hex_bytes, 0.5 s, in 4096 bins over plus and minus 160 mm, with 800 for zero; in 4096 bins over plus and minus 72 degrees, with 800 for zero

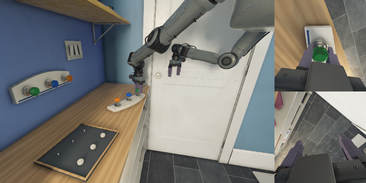R 314 246 1075, 0 100 0, 83 0 56, 94. L 15 352 943, 0 100 0, 66 0 -75, 37. Base. Camera 405, 1 35 94, 100 -2 0

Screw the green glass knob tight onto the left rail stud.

8008008008008008000007FB7FC80F7FB7FDE3AB70800800800
